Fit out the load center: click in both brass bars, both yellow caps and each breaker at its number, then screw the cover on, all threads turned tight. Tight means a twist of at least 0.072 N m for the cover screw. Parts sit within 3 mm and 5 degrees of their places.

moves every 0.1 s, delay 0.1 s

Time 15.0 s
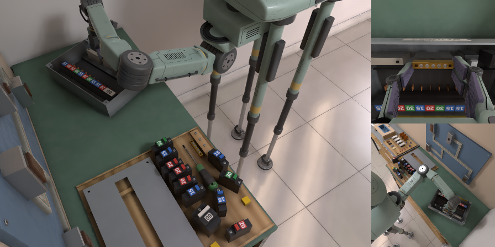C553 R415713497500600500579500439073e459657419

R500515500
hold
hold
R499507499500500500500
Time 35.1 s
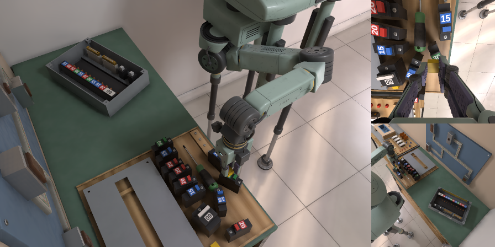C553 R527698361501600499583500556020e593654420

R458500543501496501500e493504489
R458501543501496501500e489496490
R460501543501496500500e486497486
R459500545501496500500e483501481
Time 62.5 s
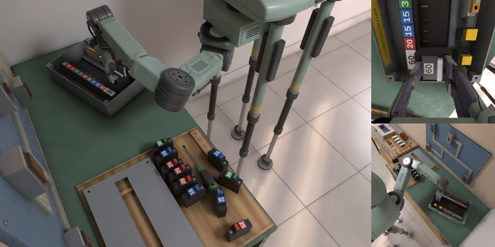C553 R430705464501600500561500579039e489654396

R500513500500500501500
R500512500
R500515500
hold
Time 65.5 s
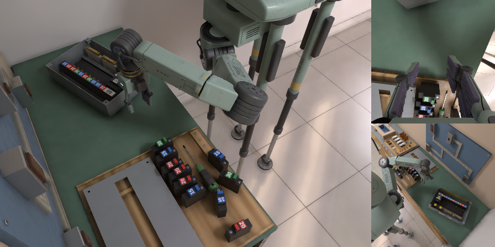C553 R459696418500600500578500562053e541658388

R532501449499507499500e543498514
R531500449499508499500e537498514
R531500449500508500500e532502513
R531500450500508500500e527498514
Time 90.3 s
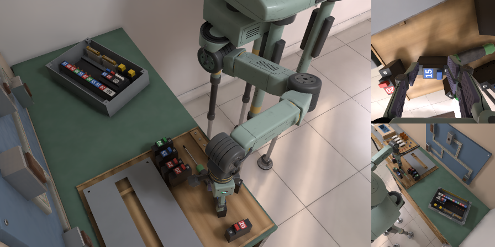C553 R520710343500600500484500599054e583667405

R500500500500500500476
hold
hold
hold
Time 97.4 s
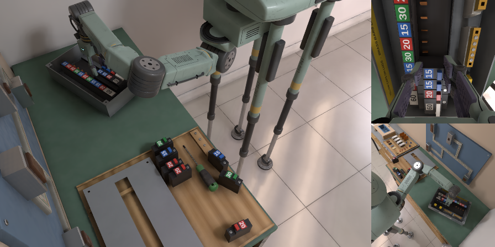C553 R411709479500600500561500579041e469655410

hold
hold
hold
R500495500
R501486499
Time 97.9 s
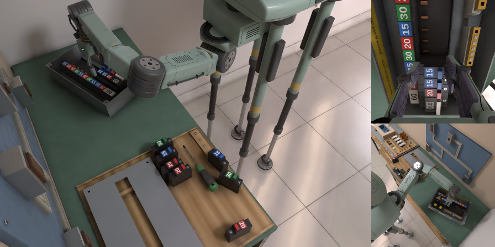C553 R411708479500600500561500579048e469654410

R507478491500501500506
R516475478500503500500
R525478466500504500500
R532485458500505500500
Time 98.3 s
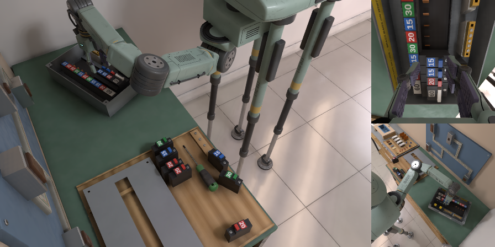C553 R415699473500600500563500577054e477651405

R534493456500506500500
R535498455500506500500
R535500454500506499500
R536500453499506499500e547517476
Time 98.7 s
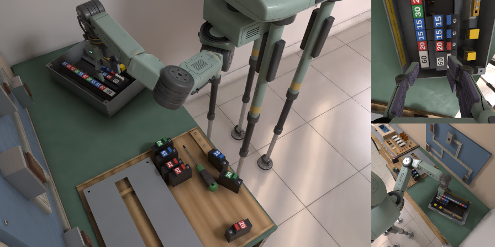C553 R429696455499600500569500572054e496655393

R535500453499506499500e549517479
R535501453500506499500e557505486
R535501454500506499500e559500492
R535500454499506499500e561494498
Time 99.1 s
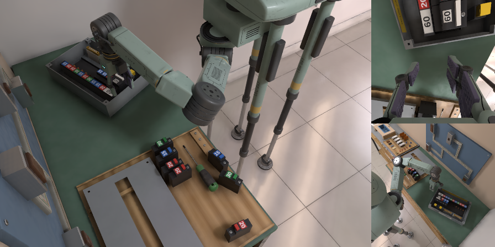C553 R441696438499600500574500567054e513659387

R535500455499506499500e559499500
R535500454500506499500e558496506
R534501455500506500500e553500508
R535500454500505500500e552498512
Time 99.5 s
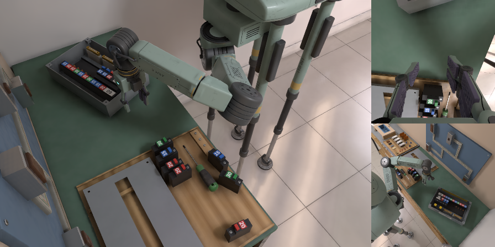C553 R458696417500600500581500559054e543658388

R534502456499505499500e545503511
R533506456499505499500e541502513
R527511463500505499500e534500513
R519515475500503500500e523503509
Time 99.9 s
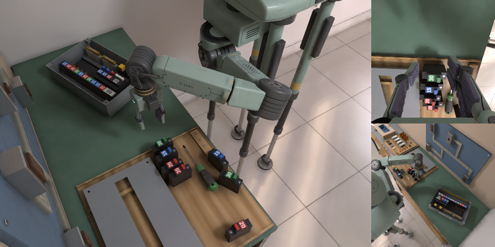C553 R472698399500600500585500553054e561658394

R509514488
R503509496
hold
hold
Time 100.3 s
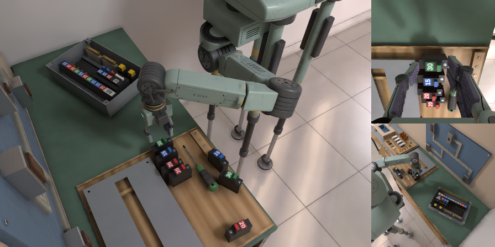C553 R475702394500600500586500551054e564660394

hold
R500508500
R501517500
R501520500
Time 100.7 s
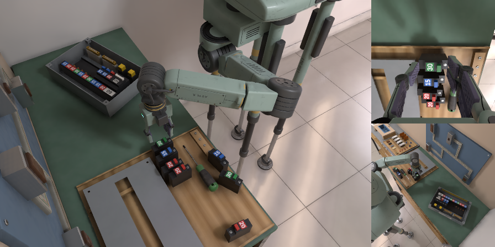C553 R475703394500600500586500551054e564661394

R500516500
R500509500
hold
hold
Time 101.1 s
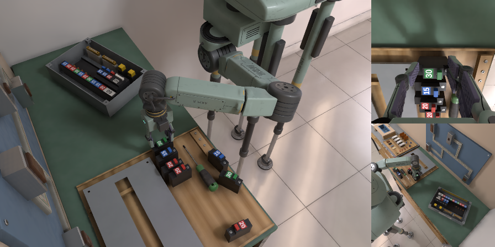C553 R475710394500600500586500551054e565664394

R500499500500500500476
hold
hold
hold
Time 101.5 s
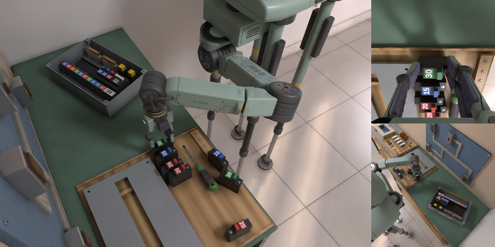C553 R476710394500600500586500552048e565664394

hold
hold
hold
hold
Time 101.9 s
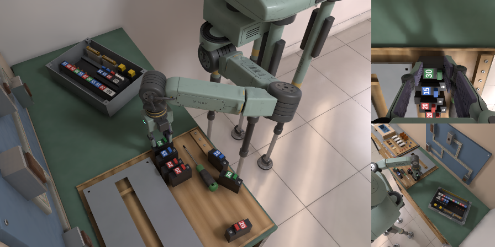C553 R476710394500600500586500552039e565664394

R499499500
R499491501
R498479503
R493466510500499500500
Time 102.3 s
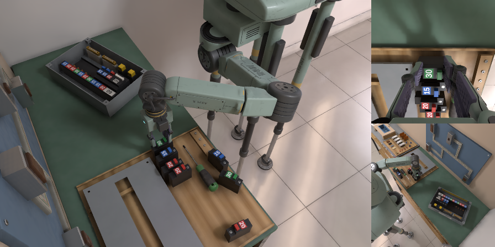C553 R475709394500600500586500552039e564664394

R486459518500498500500
R477459528500497500500
R472466535500496500500
R468475541500495500500
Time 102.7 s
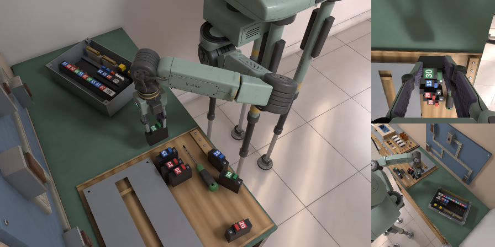C553 R470694401500600500584500554039e558654394

R466481543500495500500e457483496
R466486544500495500500e454487496
R465490544500495500500e450492496
R465494544500494500500e448497496
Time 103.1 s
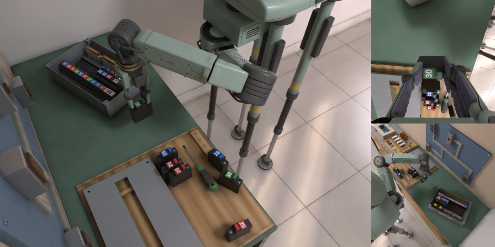C553 R456685418500600500580500559039e540645393

R465497544501494501500e443505496
R464498545501495501500e444501502
R464499545500495501500e442502506
R464499545500495501500e445497512
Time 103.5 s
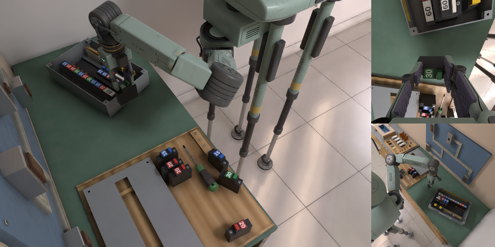C553 R442683436500600500575500566039e518645393

R464500545500494500500e444501515
R465500545500494500500e446502519
R465500545500495501500e448501523
R464500545500495501500e447505526
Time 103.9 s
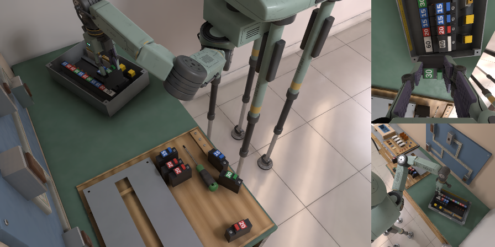C553 R427683455501600500570500572039e494645399

R464500545500495501500e450505529
R464502545501494501500
R466502542500495501500
R475506531500496501500
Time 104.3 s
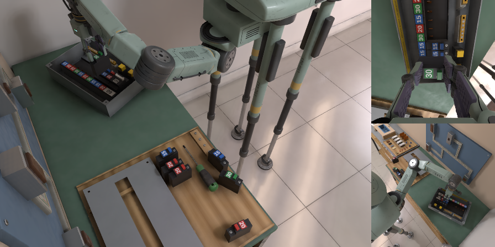C553 R411684476501600500563499577039e470645415

R484510519
R493509508
hold
hold
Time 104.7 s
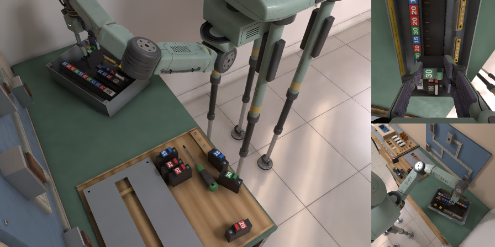C553 R405687483500600500561500579039e466646419

R500499499
hold
hold
R500509499
R501521499
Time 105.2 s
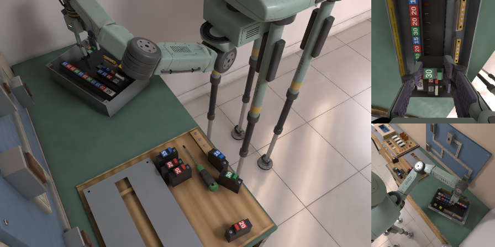C553 R405687483500600500562500579039e466646419

R501537499
R501544499
R501539499
R500529499
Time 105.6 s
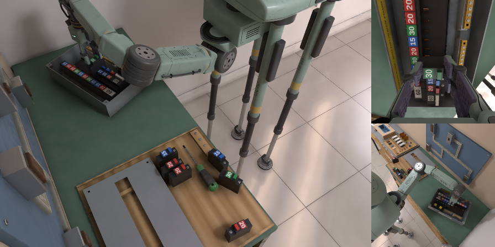C553 R406700483500600500562500579039e465651416

R500519500
R500516500
R500513500
R500514499
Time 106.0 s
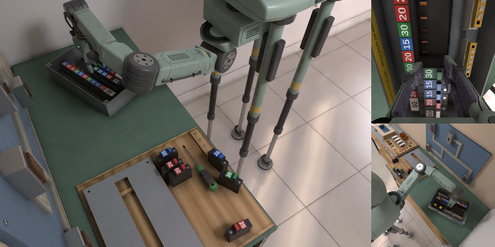C553 R406709483500600500561500579039e464655414

R500515499
hold
R500510499
R500505499
R500501499
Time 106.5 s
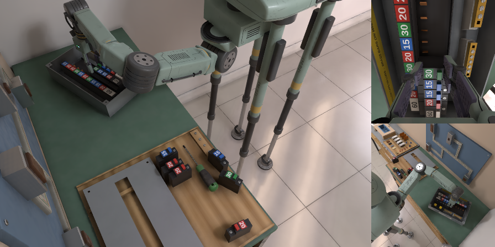C553 R406709483500600500561500579039e464655414

R500498499
hold
hold
R500498499500500500510
R500498499500500500509
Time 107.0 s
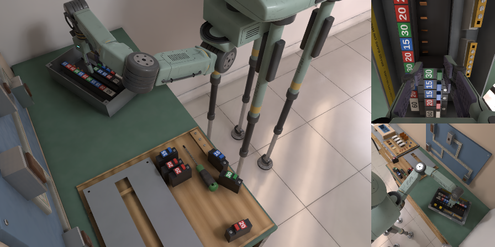C553 R406709483500600500561500579039e465655414

hold
hold
R500498501
R500490500
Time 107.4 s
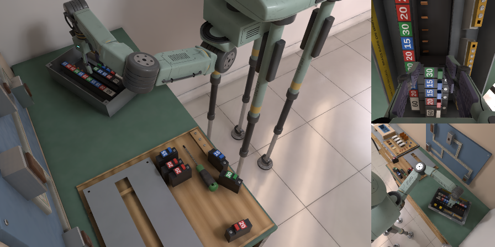C553 R406708482500600500561500579048e465654414

R503480496500500500506
R512475483500502500500
R522476469500503499500
R530482458500504499500
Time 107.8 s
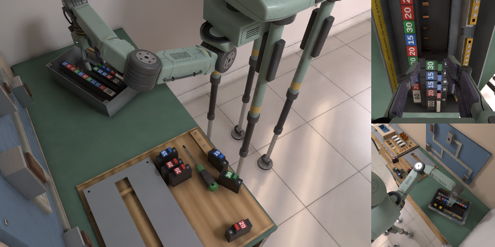C553 R407702480500600500562500578054e468652413

R534490454500505500500
R535496453500505500500
R535499451500505499500
R535500451500505499500
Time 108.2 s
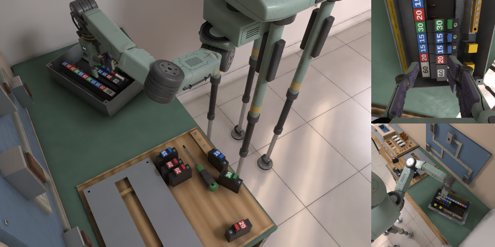C553 R420696462499600500567501574054e485652400

R536501451499506499500
R536501452499506499500
R536500451500505499500e554510484
R535500451500505499500e557504489
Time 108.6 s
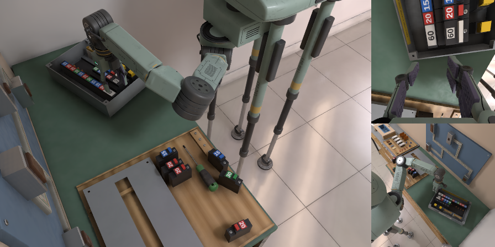C553 R435696442499600500573501569054e505657389

R535500451500505499500e560498495
R535501452500505499500e558497500
R536501451499505499500e555502502
R535500451499505499500e553499506
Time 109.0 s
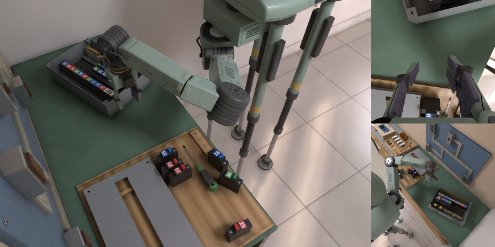C553 R449696423500600500577500563054e529658387

R535500452500505500500e550498510
R534500453500505500500e547494514
R534500452499505499500e541500512
R534500452499505499500e536498514
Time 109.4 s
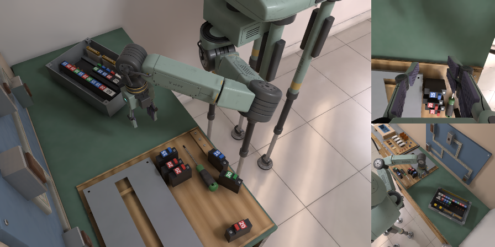C553 R464696403499600501582500558054e551658390

R535501451500505500500e534498515
R534504454500505500500e529504512
R532508456499505500500e523510508
R523514468499504499500e516505507
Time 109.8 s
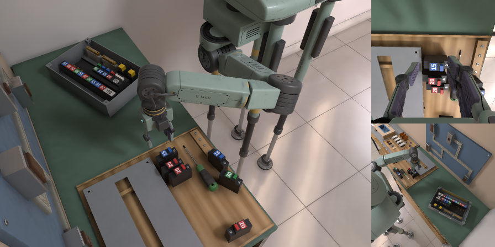C553 R478697383499600501586500552054e565658396

R514516480e511497507
R506511492e506494505
Re502497502
R500501500
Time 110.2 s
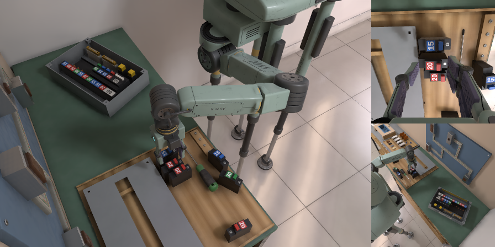C553 R485702373500600500588500548054e570659398

hold
R499501500
R500509500
R500517500500501500500
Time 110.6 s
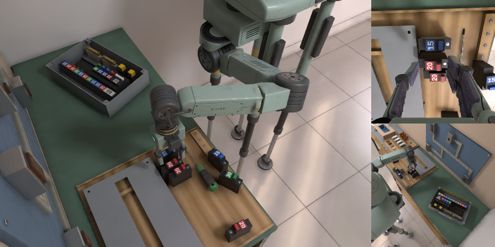C553 R485703373500600500587500548054e570659398

R500520500
R500516501
R500509500
R500503500
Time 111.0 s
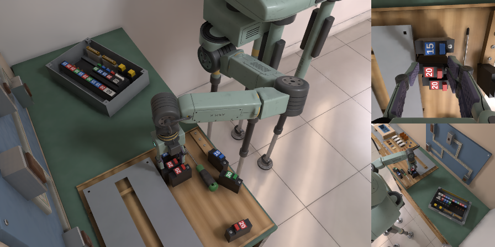C553 R485710373500600500588500548054e571663397

hold
R500500500500500500476
R500500500
hold
hold
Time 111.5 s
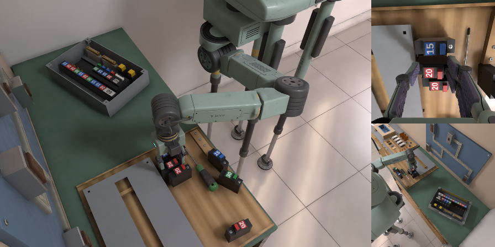C553 R485710373500600500588500548046e571663397

hold
hold
hold
hold
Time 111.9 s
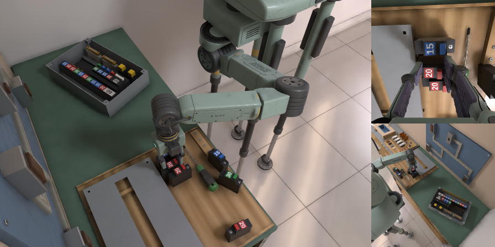C553 R485710373500600500588500548039e571663397

R500498500
R500490500
R500478500
R500462500
